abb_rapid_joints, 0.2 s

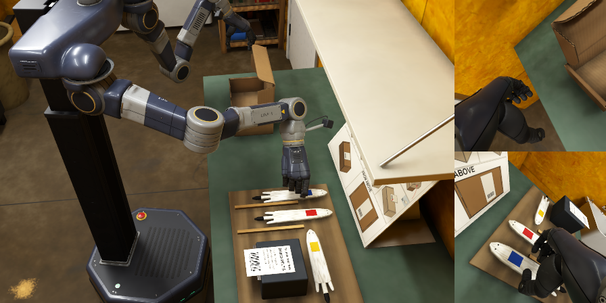R joints 9 78 -100 48 56 -94 122, 616 -185 880, 0 0 -100, 19 -98 0, 20, tips 17 22 107, 17 71 107, 6 44 74, -10 40 66, -21 40 60. L joints 62 30 -10 107 28 -109 -27, 370 472 972, -8 -2 -100, -98 -17 9, 66, tips 15 -6 125, 21 -87 126, 4 -87 126, -13 -87 121, -28 -90 109. Torso joints 606. Base. Camera 574 -1123 1870, -13 73 -67, 99 13 -5
T_ROB_R: MoveAbsJ [9.4,77.9,-99.8,47.7,55.6,-93.8,121.9], vmax, fine, tool0;
T_ROB_R: g_MoveTo 19.9;
T_ROB_R: Set_thumb [17.2,22.4,106.9];
T_ROB_R: Set_index [16.9,71.0,107.3];
T_ROB_R: Set_middle [6.3,43.6,74.2];
T_ROB_R: Set_ring [-10.2,39.9,66.2];
T_ROB_R: Set_little [-21.5,39.6,59.5];
T_ROB_L: MoveAbsJ [61.8,30.3,-10.0,107.1,27.8,-109.2,-26.6], vmax, fine, tool0;
T_ROB_L: g_MoveTo 65.7;
T_ROB_L: Set_thumb [14.7,-6.5,124.6];
T_ROB_L: Set_index [21.2,-87.0,125.6];
T_ROB_L: Set_middle [4.1,-87.3,125.8];
T_ROB_L: Set_ring [-12.5,-87.2,121.3];
T_ROB_L: Set_little [-27.6,-89.9,109.0];
Set_torso [605.7];
Set_base [0.0,0.0,0.0];

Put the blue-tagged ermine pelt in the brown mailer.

T_ROB_R: MoveAbsJ [8.7,78.1,-99.2,46.6,55.8,-94.1,122.2], vmax, fine, tool0;
T_ROB_R: g_MoveTo 28.9;
T_ROB_R: Set_thumb [15.2,15.4,106.9];
T_ROB_R: Set_index [15.9,78.0,107.3];
T_ROB_R: Set_middle [6.2,43.6,73.6];
T_ROB_R: Set_ring [-10.4,40.0,66.5];
T_ROB_R: Set_little [-21.3,39.2,59.1];
T_ROB_L: g_MoveTo 66.1;
T_ROB_L: Set_thumb [14.7,-6.2,124.6];
T_ROB_L: Set_index [21.2,-87.4,125.6];
T_ROB_L: Set_middle [4.1,-87.5,125.8];
T_ROB_L: Set_ring [-12.5,-87.0,121.3];
T_ROB_L: Set_little [-27.5,-89.5,109.2];
Set_base [-0.1,0.2,0.0];
